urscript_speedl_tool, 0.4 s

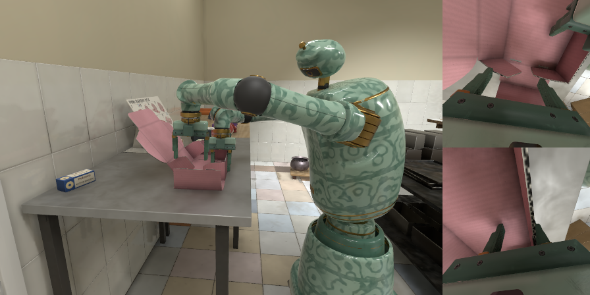R -1 315 914, -2 98 -21, 100 0 -10, 51. L -106 237 818, -3 100 0, 99 3 -10, 95. Base. Camera 1131, 0 25 97, 100 0 0

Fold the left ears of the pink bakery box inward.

speedl(in_tool([0.000, 0.000, 0.000, 0.00, 0.00, 0.00]), a=5) # right
rq_move(138) # right
speedl(in_tool([-0.001, 0.089, 0.027, -0.13, 0.01, -0.01]), a=5) # left
rq_move(36) # left
set_base([0.000, 0.000, 0.000])
